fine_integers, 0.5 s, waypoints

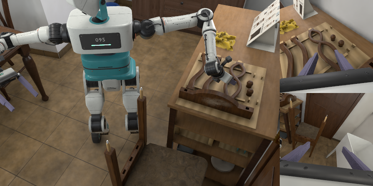R 436 -347 1035, 52 67 -53, 85 -45 27, 128. L 202 697 885, -40 59 -70, 82 57 1, 66. Base. Camera 1215 184 1880, -69 0 -73, 3 100 -3
43551,-34673,103521,-20643,-14679,-13400,12800,20191,69672,88499,-11050,-21319,-4756,6555,0,0,0

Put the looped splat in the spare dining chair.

43575,-34655,103515,-20648,-14681,-13394,12800,14874,71758,84759,-7628,-21658,-3563,5049,-20,-4,-4
